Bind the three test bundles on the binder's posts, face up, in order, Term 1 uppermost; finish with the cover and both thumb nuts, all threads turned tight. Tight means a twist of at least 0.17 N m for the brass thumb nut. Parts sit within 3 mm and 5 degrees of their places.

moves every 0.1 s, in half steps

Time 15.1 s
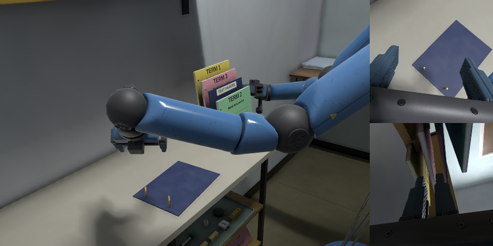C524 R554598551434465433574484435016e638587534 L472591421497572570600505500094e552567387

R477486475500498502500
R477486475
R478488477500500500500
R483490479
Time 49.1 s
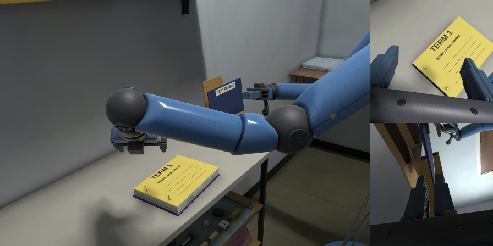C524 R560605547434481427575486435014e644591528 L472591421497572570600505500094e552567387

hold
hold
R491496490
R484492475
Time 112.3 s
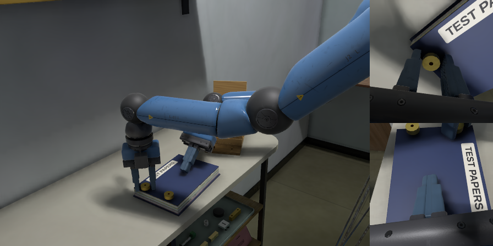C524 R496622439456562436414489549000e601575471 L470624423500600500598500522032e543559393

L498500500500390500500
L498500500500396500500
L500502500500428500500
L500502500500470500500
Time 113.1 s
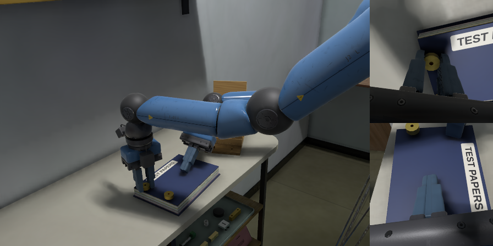C524 R496622439456562436414489549000e601575471 L470624423500600500590500544022e544559393

L498502500500610500500
L498502500498610500500
L498502500498608500500
L498502500500610500500
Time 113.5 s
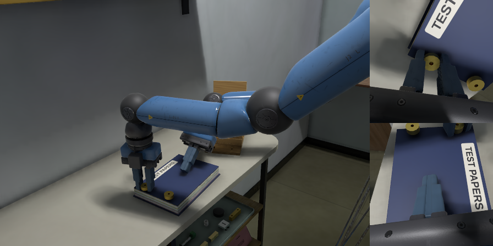C524 R496622439456562436414489549000e601575471 L470624423500600500593500463022e543559393

L498502500500610500500
L498502500500610500500
L498502500498610500500
L498502500498610500500
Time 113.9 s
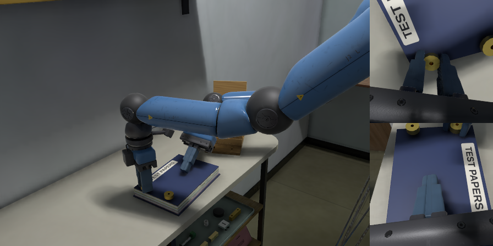C524 R496622439456562436414489549000e601575471 L470624423500600500534500406022e543559393

L498502500500610500500
L498502500500608500500
L498502500500610500500
L498502500500610500500
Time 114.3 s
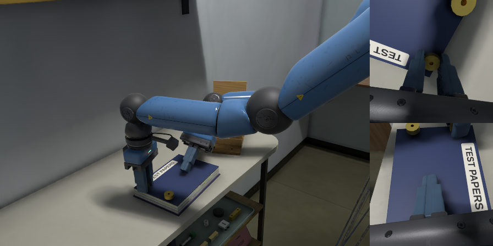C524 R496622439456562436414489549000e601575471 L470624423500600500453500412022e543559393

L498502500500610500500
L498502500500610500500
L498502500500610502500
L498502500500610502500
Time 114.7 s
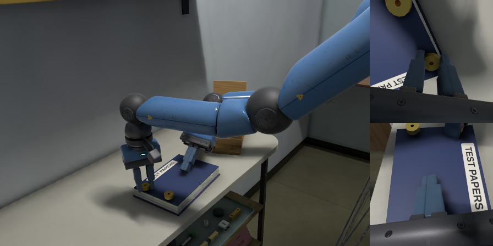C524 R496622439456562436414489549000e601575471 L470624423500600500403500476022e543559393

L498502500498608500500
L498502500498610502500
L498502500500610502500
L498502500500610500500
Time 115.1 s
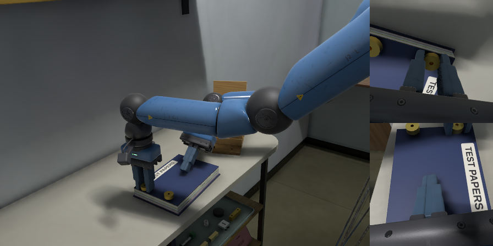C524 R496622439456562436414489549000e601575471 L470624423500600500417500555022e543559393

L498502500500610500500
L500502500500610500500
L500502500500610500500
L500502500500604500510
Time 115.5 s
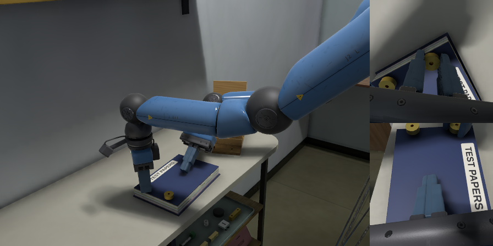C524 R496622439456562436414489549000e601575471 L470624423500600500486500599022e543559393

L500502500500572500500
L500502500500538500500
hold
L500502500500504500500
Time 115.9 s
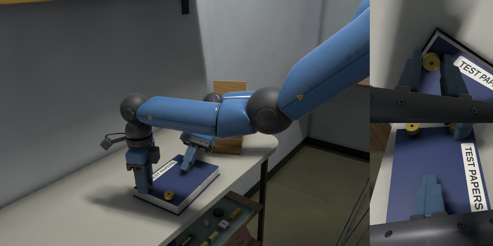C524 R496622439456562436414489549000e601575471 L470624423500600500522500598032e543559393

hold
hold
hold
hold
L498500500500454500500
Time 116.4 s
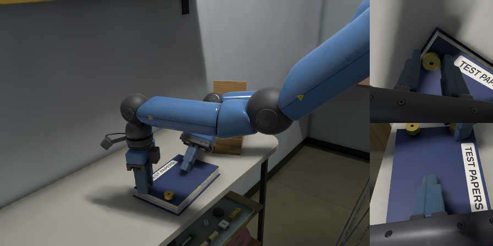C524 R496622439456562436414489549000e601575471 L470624423500600500517500598032e543559393

L498500500500406500500
L498500500500392500500
L498502500500390500500
L498502500500390500500
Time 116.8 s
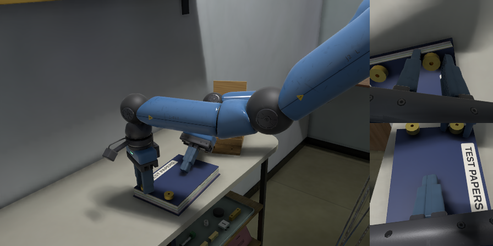C524 R496622439456562436414489549000e601575471 L470624423500600500440500580032e543559393

L498500500500390500500
L500500500500390500500
L500500500500390500500
L500502500500390500500
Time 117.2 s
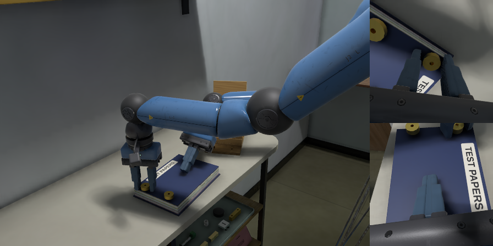C524 R496622439456562436414489549000e601575471 L470624423499600500400500508032e544559393

L498502500502392500500
L498502500502392500500
L498500500500390500500
L498500500500390500500
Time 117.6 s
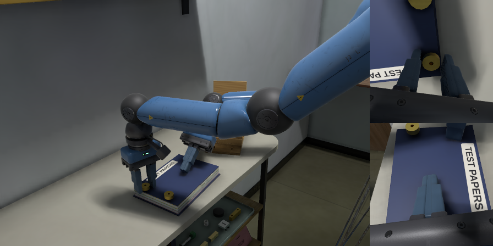C524 R496622439456562436414489549000e601575471 L470624423499600500427499432032e544559393

L500500500500390500500
L500502500502390500500
L498502500502390500500
L498500500500390498500
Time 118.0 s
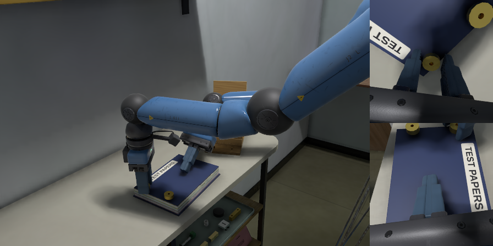C524 R496622439456562436414489549000e601575471 L470624423499600500502500400032e544559393

L498500500500390498500
L498502500500392500500
L498500500500390502500
L500500500500390500500
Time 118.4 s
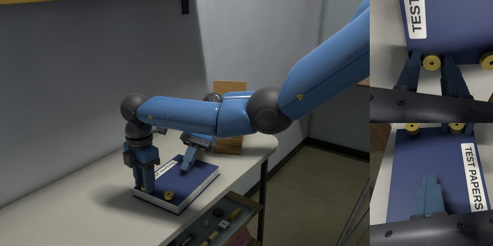C524 R496622439456562436414489549000e601575471 L470624423499600500575500434032e543559393

L500502500502390500500
L498502500502390500500
L498502500500390500500
L498500500500390500500
